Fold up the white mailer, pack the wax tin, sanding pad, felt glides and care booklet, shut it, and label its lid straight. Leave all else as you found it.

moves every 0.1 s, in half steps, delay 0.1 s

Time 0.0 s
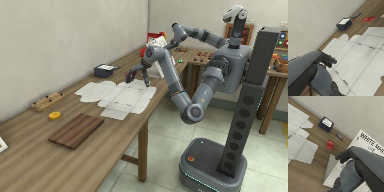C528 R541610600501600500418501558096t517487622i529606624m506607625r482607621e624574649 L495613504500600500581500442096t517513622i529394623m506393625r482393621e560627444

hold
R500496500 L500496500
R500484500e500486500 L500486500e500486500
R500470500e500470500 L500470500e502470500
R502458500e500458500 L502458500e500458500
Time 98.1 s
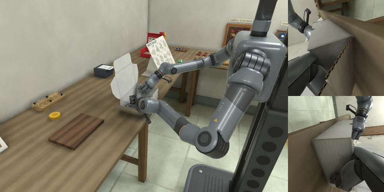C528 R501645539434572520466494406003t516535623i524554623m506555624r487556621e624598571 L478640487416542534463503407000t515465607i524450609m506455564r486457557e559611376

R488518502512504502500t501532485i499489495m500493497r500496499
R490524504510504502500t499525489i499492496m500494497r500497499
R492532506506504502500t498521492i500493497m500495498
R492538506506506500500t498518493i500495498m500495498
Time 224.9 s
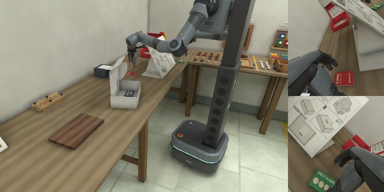C528 R596635725497600499401498516073t517502624i528591625m506592625r483591621e692574671 L482620619501600501504501400077t517500624i528407625m506406625r483406621e551571538

L484514536502538500500
L484512536500536500500
L484514536500536500500
L484518536500536500500
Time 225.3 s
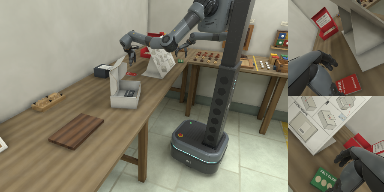C528 R596637725497600499401497516073t517502624i528591625m506592625r483591621e691574671 L478623626502600501479502402077t517500624i528407625m506406625r483406621e540567550

L488536529500528500500
L493566516500516500500
L499568504500506500500
L500534500
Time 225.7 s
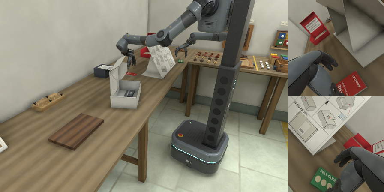C528 R596637725497600499401498516073t517502624i528591625m506592625r483591621e691574671 L476634632503600501459502409077t517500624i528407625m506406625r483406621e533562565

hold
L500500498
hold
L500500500
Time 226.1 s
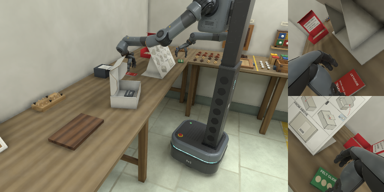C528 R596637725497600499401497516073t517502624i528591625m506592625r483591621e691574671 L476636632502600501459502409077t517500624i528407625m506406625r483406621e533562568

R500514502 L500512500
R502534502 L502534500500498500500
R505546503 L504546499500496500500
R505542503 L502542502500496500500
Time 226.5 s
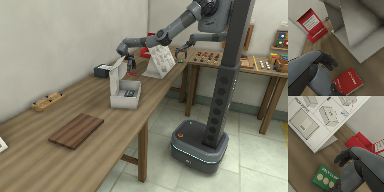C528 R597642725497600499401498516073t517502624i528591625m506592625r483591621e690575671 L476641632503600501460502408077t517500624i528407625m506406625r483406621e533562570

R502534502 L500534500
R500528500 L500528500
R500518500 L502518498
R500508500
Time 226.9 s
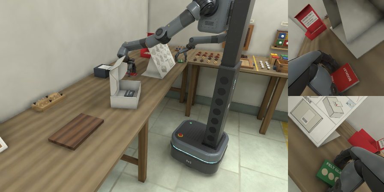C528 R597649726497600499401497516073t517501624i528591625m506592625r483591621e688576671 L476648632503600502461502408077t517500624i528407625m506406625r483406621e532560576

L500504500500498500500
L500504500
hold
Lt501499500
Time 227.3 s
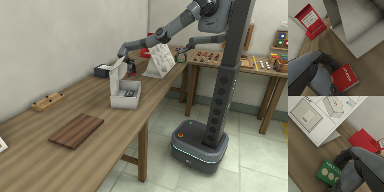C528 R597649726498600499401498516073t517502624i528591625m506592625r483591621e687576672 L476648632502600502462502408078t516501624i528407625m506406625r483406621e532560577

Rt500505500i499495500m500494500r501494500 Lt501495500i499506500m500505500r500505500
R502506500500500500500t500510500i499489500m500489500r501488500 L500506500t500489500i499512500m500511500r501511500
Rt500511500i499488500m500488500r501488500 Lt500487500i499512500m500512500r501512500
R500508500500500498500t500512500i499488500m500488500r501488500 L502508500t500487500i499512500m500512500r501512500
R498508500t500512500i499488500m500488500r501489500 Lt500487500i499512500m500512500r501512500
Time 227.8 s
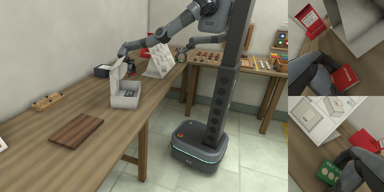C528 R597649726499600499401499516061t517505624i527582625m506583625r484581621e687576671 L476648632502600502462502407065t516497623i527417625m506414625r484416621e532560577

Rt500511500i500495500m500489500r500495500 Lt501487500i500505500m500512500r501510500
Rt500502500i500499500m500502500r500499500 Lt501497500i500500499m500499500r500501500
Rt500508499i500498499m500503499r500499500 Lt501492500i500501499r500501500
Rt500512499i500495499m500502499 Lt500488500i500504499m500497499
